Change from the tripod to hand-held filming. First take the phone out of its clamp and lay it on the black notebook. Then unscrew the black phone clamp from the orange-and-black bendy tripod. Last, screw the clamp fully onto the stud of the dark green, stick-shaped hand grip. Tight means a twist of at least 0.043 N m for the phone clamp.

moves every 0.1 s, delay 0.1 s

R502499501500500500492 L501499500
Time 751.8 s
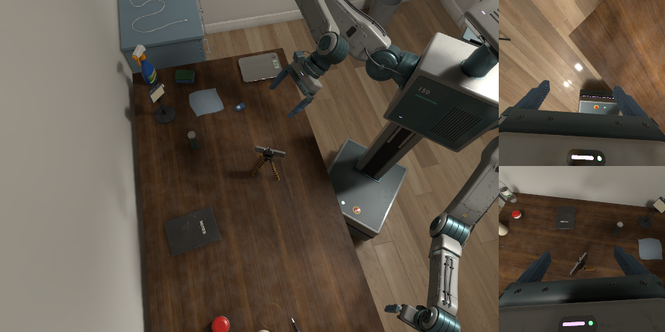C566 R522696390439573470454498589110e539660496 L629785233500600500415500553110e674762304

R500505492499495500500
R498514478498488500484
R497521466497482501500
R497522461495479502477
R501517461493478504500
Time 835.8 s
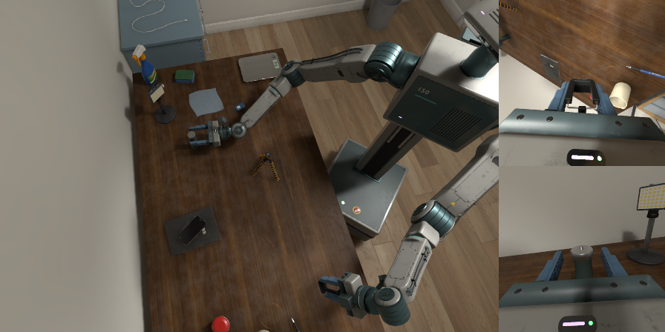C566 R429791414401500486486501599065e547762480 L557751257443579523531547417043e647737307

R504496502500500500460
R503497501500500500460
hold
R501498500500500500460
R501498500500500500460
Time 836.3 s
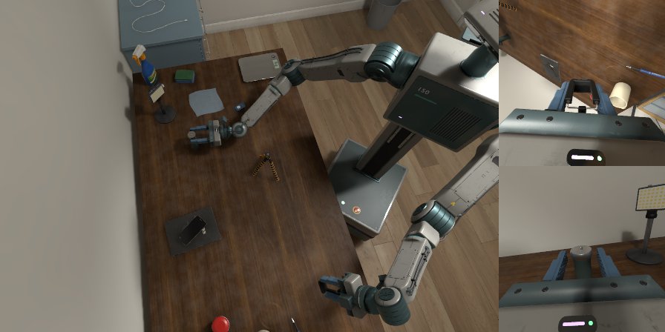C566 R430791414401500486486501599040e547761481 L557751257443579523531547417043e647737307

hold
hold
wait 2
R502483498
R503469494500498501500
R507460482500494502500
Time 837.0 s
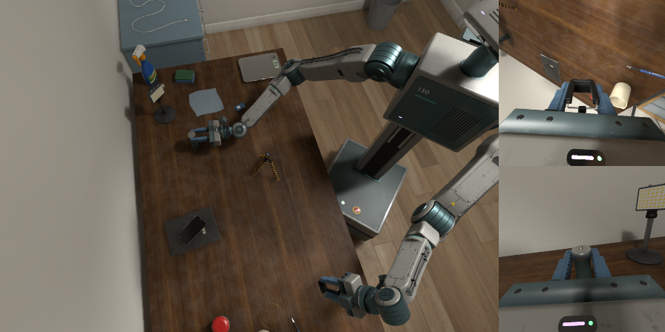C566 R430790414401500486486501599032e547761481 L557751257443579523531547417043e647737307

R512462468500490504500
R518467453500486505500
R522470443501484506500
R526472438501482507500
R528472437501481508500
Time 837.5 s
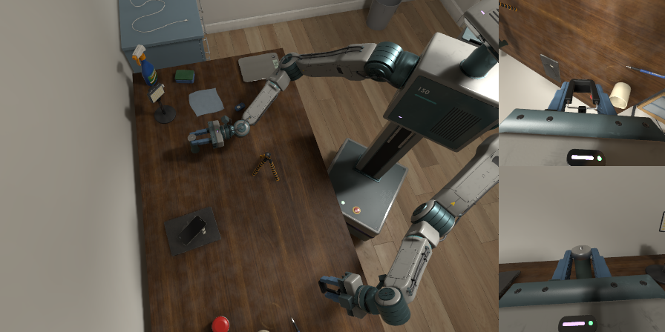C566 R436774396405495469469499595032e544757481 L557751257443579523531547417043e647737307

R531471438501481509500
R533471440502481509500
R536470441503482510500
R538470442503482510500
R540470443504483511500
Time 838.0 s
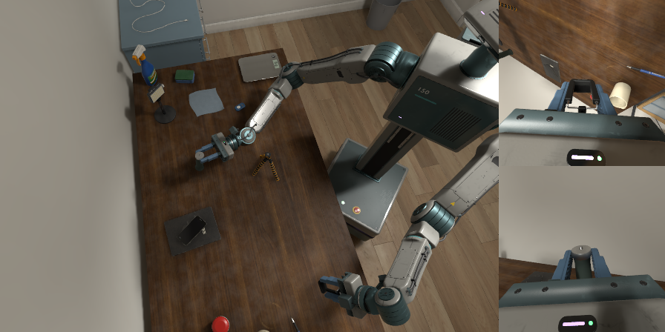C566 R449763370418484444445491583032e546764474 L557751257443579523531547417043e647737307

R541470444504483511500
R542472445505483511500
R544472445504483511500
R545474446503482508500
R546475446501482505500
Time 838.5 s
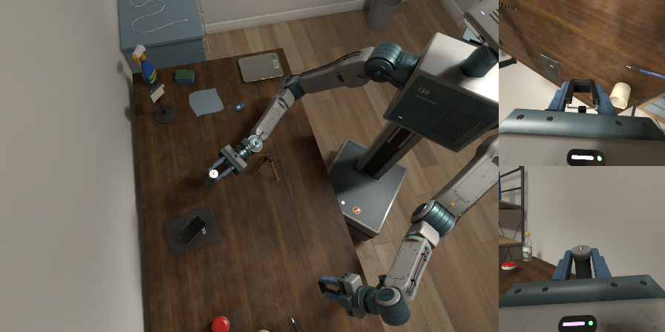C566 R465753348436477427430477568032e548770465 L557751257443579523531547417043e647737307

R547475447500481501500
R548476447499481499500
R550477448500481499500
R551479448501482501500
R550483448505483506500
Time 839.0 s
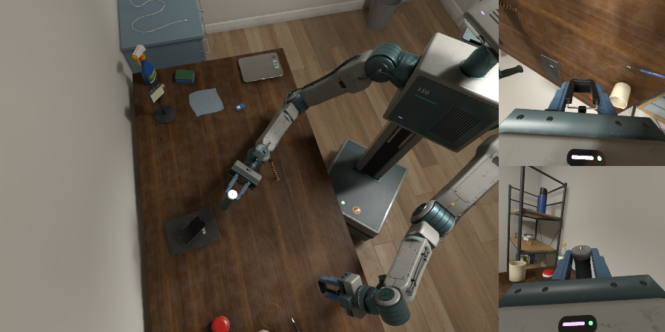C566 R486742322461476411414475544032e552779445 L557751257443579523531547417043e646737307

R549488446508485510500
R548495445511487513500
R546503444514488514500
R544511445516489513500
R543518446517490511500
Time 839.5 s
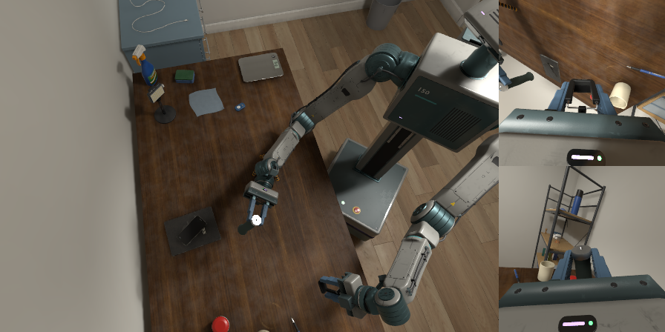C566 R504740301482483403412459524032e558783426 L557751257443579523531547417043e646737308

R542525448517491508500
R542530450518491506500
R542533453518491504500
R543536456518491503500
R545538460518491502500
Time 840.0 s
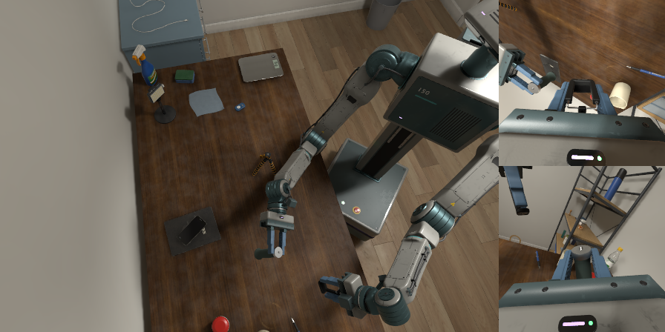C566 R522751278497507400416445499032e569784403 L557751257443579523531547417043e646738308

R546538464518491501500
R545532470516492500500
R542523476513493500500
R535507482509495500500
R528492488
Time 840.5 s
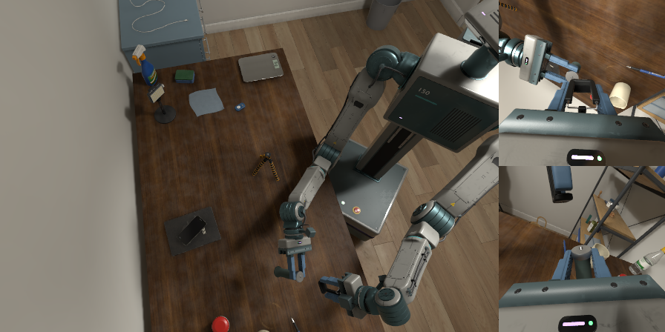C566 R542768261510533406419448474032e583781385 L557751256443579523531547417043e646738308

R517488494
R509492498
R503496500
hold
hold
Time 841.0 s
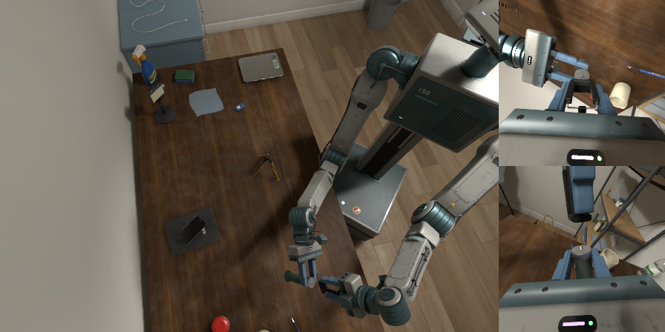C566 R548765259511535407419449471032e586780382 L557751257443579523531547417043e646738308

L497506503500500501500
R501498501500500500500 L493513506
L491518508500499501500
L490517507
L493513505500499501500
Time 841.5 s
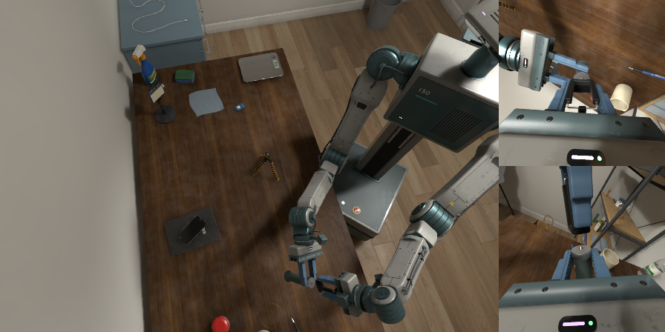C566 R548765259511535407419449471032e586780382 L555756258442578523531547418043e646739310

L495509504
L497505503
L498503502
L499502502
hold
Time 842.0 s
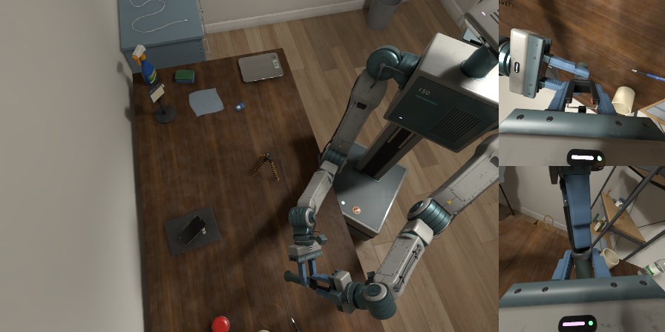C566 R548765259511535407419449471032e586780382 L552760259441578523531548418043e645740311

hold
hold
L501500501487517505500
L501500501474534510500
L501500500464546513500
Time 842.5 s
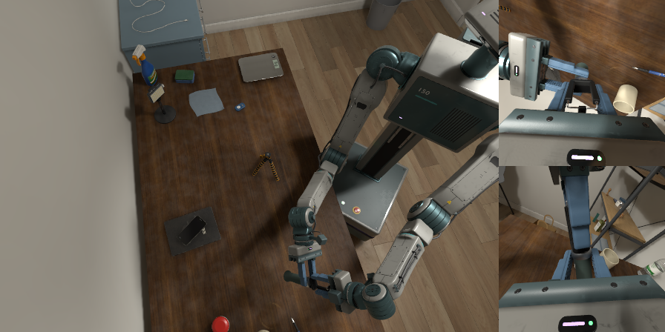C566 R548765259511535407419449471032e586780382 L552760259441578523514538409043e645740311

L501500500462549514500
L500500500462550515500
L500500501462550515500
L500500501462550515500
L500499501461550515500
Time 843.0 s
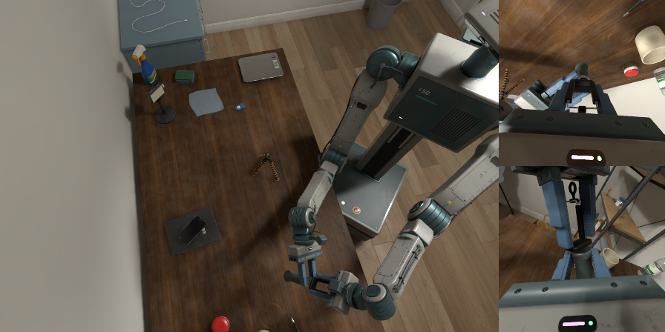C566 R548765259511536407419449471032e586780382 L552760259441577523449486415043e645740310

L500499501461551514500
L500499501461551514500
L500499501462551514500
L500500501462550514500
L500499502462550514500
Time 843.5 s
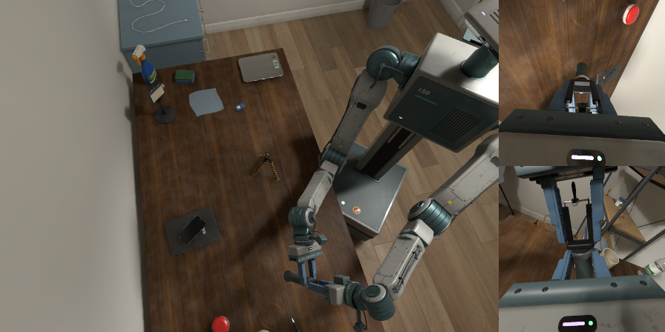C566 R548765259511535407419449471032e586780382 L551760259441577523420441492043e645739310

L500499502462550514500
L500499502462551514500
L500499502461551514500
L500499502461551514500
L501499503462550514500
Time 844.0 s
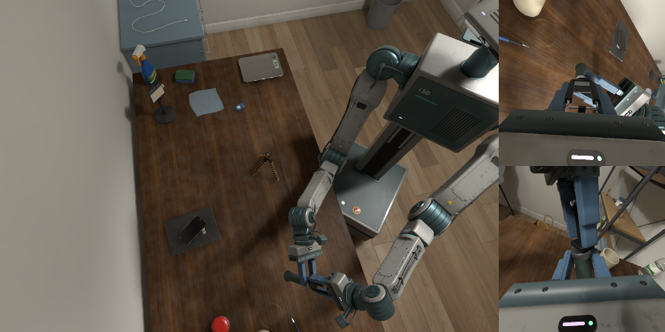C566 R548765259511535407419449471032e586780382 L551759259441577523468451581043e645739310

L501500503462550514500
L501500503462550514500
L501499503461551514500
L502499502461550514500
L502499502462550514500
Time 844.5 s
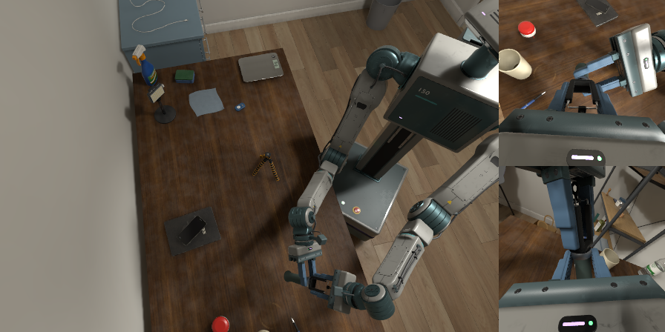C566 R548765259511535407419449471032e586780382 L551759259441577523543506590043e645739310

L503498502462550514500
L503498501462551514500
L504498501461550514500
L504498501462550514500
L504498501462550514500
